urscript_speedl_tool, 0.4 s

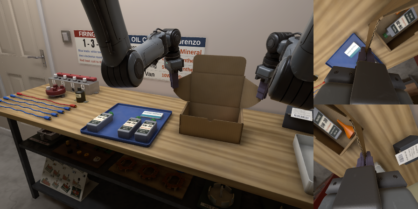R 418 285 763, -4 99 16, 82 -6 56, 7. L 80 279 886, 12 99 10, 28 6 -96, 6. Base. Camera 468, 0 39 92, 100 0 0

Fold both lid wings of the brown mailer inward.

speedl(in_tool([0.005, -0.060, 0.010, -0.18, 0.33, 0.62]), a=5) # right
rq_move(235) # right
speedl(in_tool([-0.002, 0.059, 0.007, 0.15, 0.10, -0.63]), a=5) # left
rq_move(236) # left
set_base([0.000, 0.000, 0.000])
